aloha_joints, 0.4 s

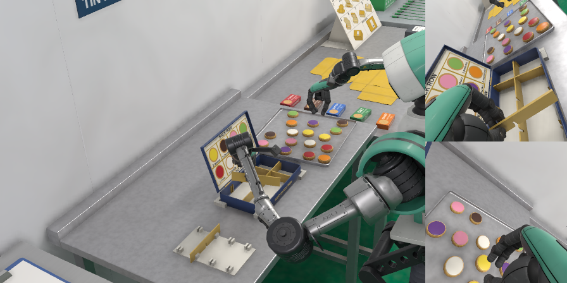R joints 67 86 -57 123 -116 66 -134, 477 -339 131, 0 0 -100, 99 -10 0, 16, tips 15 31 125, 24 63 125, 6 62 125, -10 40 66, -22 39 59. L joints 57 39 -43 100 76 -73 -27, 527 89 96, 9 -4 -99, -36 93 -7, 0, tips 15 -40 124, 24 -52 125, 6 -53 125, -10 -42 56, -22 -41 51. Torso joints 254. Base. Camera -230 1365 1089, 49 -71 -50, -84 -53 -7
[0.988, 0.688, -0.751, 1.750, 1.334, -1.267, -0.466, 0.00, 0.015, -0.040, 0.124, 0.024, -0.052, 0.125, 0.006, -0.053, 0.125, -0.010, -0.042, 0.056, -0.022, -0.041, 0.051, 1.166, 1.509, -0.999, 2.145, -2.026, 1.160, -2.330, 0.17, 0.015, 0.031, 0.125, 0.024, 0.063, 0.125, 0.006, 0.062, 0.125, -0.010, 0.040, 0.066, -0.022, 0.039, 0.059, 0.254, 0.000, 0.000, 0.000]

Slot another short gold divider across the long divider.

[1.106, 0.467, -0.828, 1.516, 1.401, -1.343, -0.725, 0.00, 0.017, -0.055, 0.119, 0.022, -0.045, 0.123, 0.005, -0.045, 0.122, -0.011, -0.042, 0.057, -0.021, -0.041, 0.051, 1.166, 1.509, -0.998, 2.146, -2.025, 1.159, -2.330, 0.18, 0.015, 0.031, 0.124, 0.024, 0.063, 0.125, 0.006, 0.062, 0.125, -0.010, 0.040, 0.065, -0.022, 0.039, 0.060, 0.254, 0.000, 0.000, 0.000]
